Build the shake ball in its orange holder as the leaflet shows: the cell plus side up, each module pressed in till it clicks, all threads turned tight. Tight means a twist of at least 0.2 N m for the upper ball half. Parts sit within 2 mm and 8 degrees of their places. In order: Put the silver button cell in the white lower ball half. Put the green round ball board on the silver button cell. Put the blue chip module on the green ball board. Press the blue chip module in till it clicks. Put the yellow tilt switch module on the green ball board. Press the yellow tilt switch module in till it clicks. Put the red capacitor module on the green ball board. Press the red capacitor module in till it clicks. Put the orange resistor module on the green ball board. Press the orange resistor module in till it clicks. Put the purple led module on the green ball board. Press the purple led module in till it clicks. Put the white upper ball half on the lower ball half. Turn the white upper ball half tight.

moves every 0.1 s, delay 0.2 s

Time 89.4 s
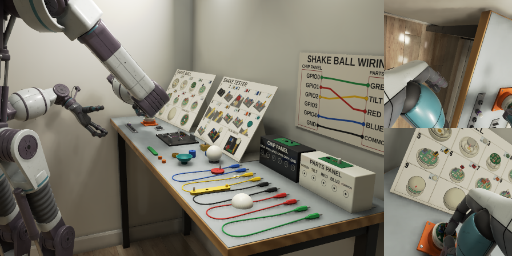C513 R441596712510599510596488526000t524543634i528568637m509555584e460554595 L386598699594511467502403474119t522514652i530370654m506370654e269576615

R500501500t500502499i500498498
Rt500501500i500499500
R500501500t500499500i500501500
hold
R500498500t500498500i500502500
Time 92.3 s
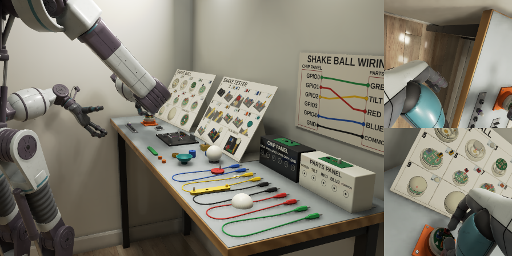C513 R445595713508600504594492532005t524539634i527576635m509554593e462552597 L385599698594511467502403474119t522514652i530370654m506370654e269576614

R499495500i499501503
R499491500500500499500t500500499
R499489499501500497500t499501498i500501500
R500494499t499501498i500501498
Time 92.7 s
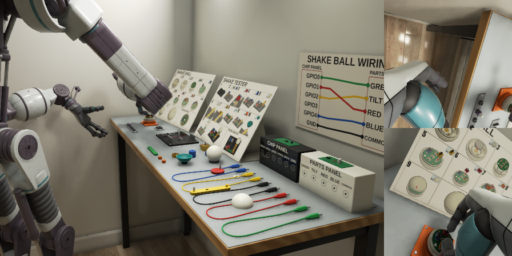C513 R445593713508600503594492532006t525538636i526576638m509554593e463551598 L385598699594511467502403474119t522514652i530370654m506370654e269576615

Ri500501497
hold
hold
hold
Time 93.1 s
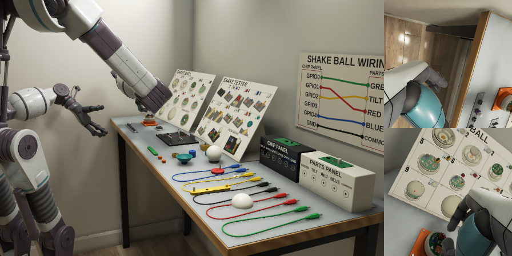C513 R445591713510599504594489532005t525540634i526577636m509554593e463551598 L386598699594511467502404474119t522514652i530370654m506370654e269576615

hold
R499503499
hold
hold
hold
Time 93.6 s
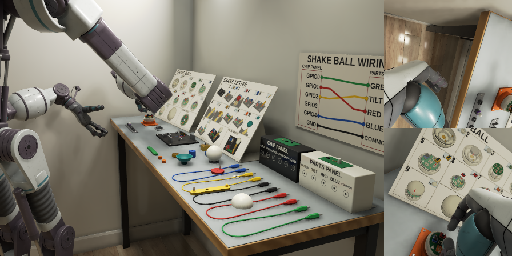C513 R445591713510599503594489532006t525540634i526577635m509554593e463551598 L386598699594511467502404474119t522514652i530370654m506370654e269576615

R495500496499495501500t500498499i500502500
R489498491499489501500t500496500i500504500e513497489
R483498486499483502500t500496500e518495482
R479500483499478503500e520495477
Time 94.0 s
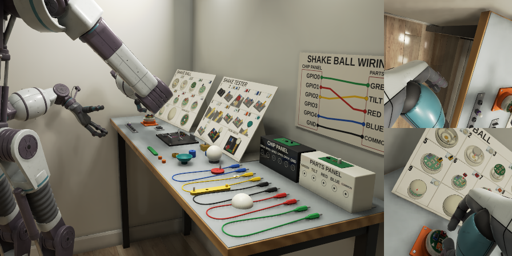C513 R443590712509600503591490540008t524538633i526579635m509554593e465550596 L386598699594511467502403474119t522514652i530370654m506370654e269576615

R474501481498473504500e522493474
R471503478497470504500e524491474
R471503480497470503500
R474508482497473503500
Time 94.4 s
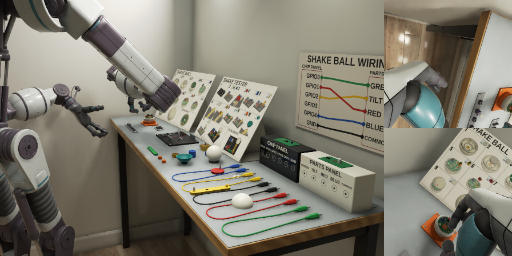C513 R432590704504600503570495571012t524535634i526581635m509554593e474547586 L386598699594511467502403474119t522514652i530370654m506370654e269576615

R481515486498480503500
R488521490499487503500
R494521496499494502500
R498517499
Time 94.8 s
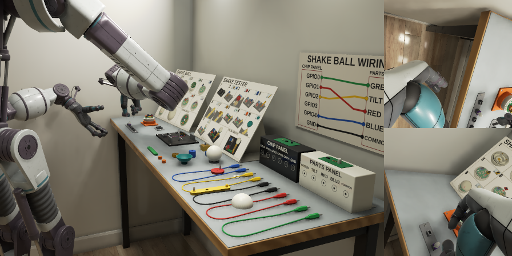C513 R423596698501600500545499589012t524535634i526581635m509554593e479545579 L385598699594511467502403474119t522514652i530370654m506370654e269576615

R499511500500499501500
R500506499
hold
R500501500
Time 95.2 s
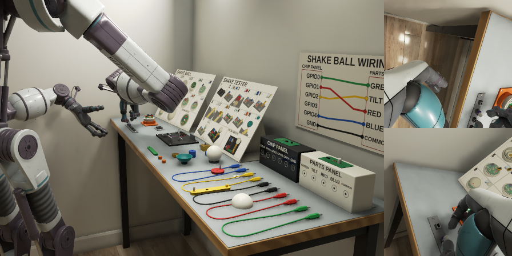C513 R422601697500600500543500590012t524535634i526581635m509554593e478546578 L385598699594511467502403474119t522514652i530370654m506370654e269576615

hold
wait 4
R500499500
hold
hold
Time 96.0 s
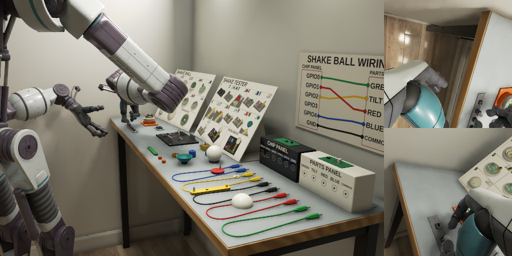C513 R422601697500600500543500590012t524535634i526581635m509554593e478546578 L386598699594511467502403474119t522514652i530370654m506370654e269576615

hold
R501503500500501500500t500504500i500496500
R501505500t500506500i500495500e500499501
R500505500i500495500
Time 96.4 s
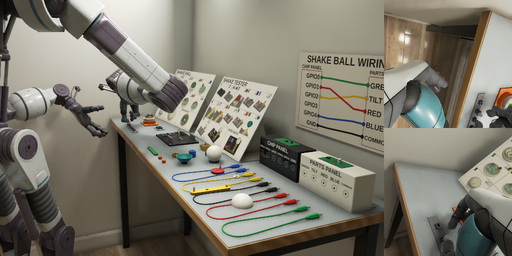C513 R423602697500600500544500590009t524537634i526579635m509554593e478547578 L385598699594511467502403474119t522514652i530370654m506370654e269576615

R500503500i501495500
Ri501495500
Rt500502500i501495500
Rt499503500i500495500
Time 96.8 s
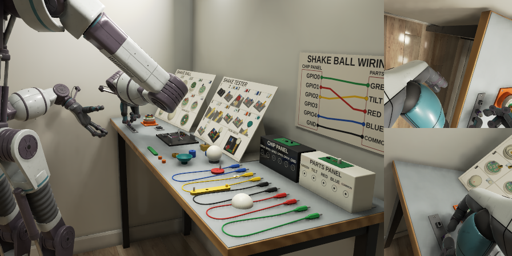C513 R422603697500600500544500590002t525541634i527573635m509554593e478546578 L385599699594511467502403474119t522514652i530370654m506370654e269576615

Rt499504500i500495500
Rt500504500i500495500
Rt500500499i500499499
Rt501502498i501498498m500500499
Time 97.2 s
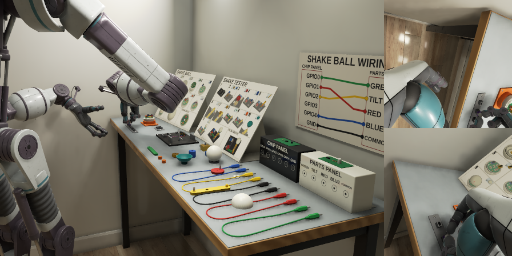C513 R422603697500600500544500590000t524544634i527568636m509554593e478546578 L385598699594511467502403474119t522514652i530370654m506370654e269576615

R500501500t501504497i501496497m500499496
hold
Rm500500496
Rt500502499i500498499m500500496
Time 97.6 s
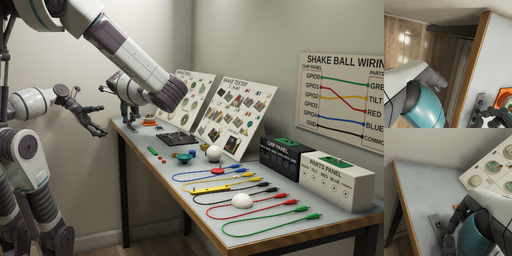C513 R423603697500600500544500590000t524544633i528568635m509554590e478546578 L386599699594511467502403474119t522514652i530370654m506370654e269576615

R500499500m500500496
R500497500m500500497
R500492500
R501486501
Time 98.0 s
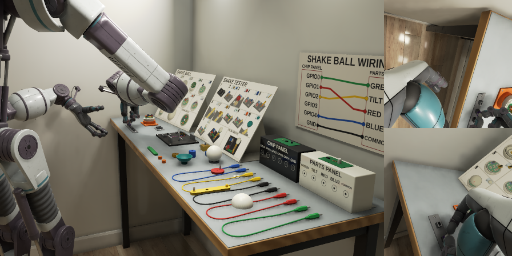C513 R423602697500600500544500590000t524544633i527568635m509554585e478546578 L386599699594511467502403474119t522514652i530370654m506370654e269576615

R506479504
R512476508
R522478516
R530483523e510485511
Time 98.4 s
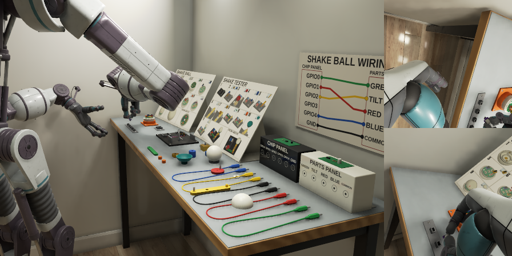C513 R425594699500600500544500590000t524544633i527568635m509554585e480544580 L385598699594511467502403474119t522514652i530370654m506370654e269576615

R533490526e509485511
R532497524
R528500521
R522503516
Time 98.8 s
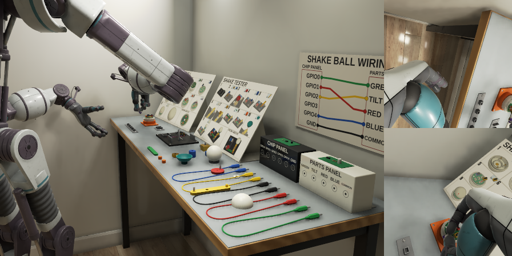C513 R440589711500600499544501590000t524544633i527568635m509554585e484538584 L386598699594511467502403474119t522514652i530370654m506370654e269576615

R512507509t501503499i501497499
R505510504m500501499
R501509501t500502499i500498499
R500504500t500502499
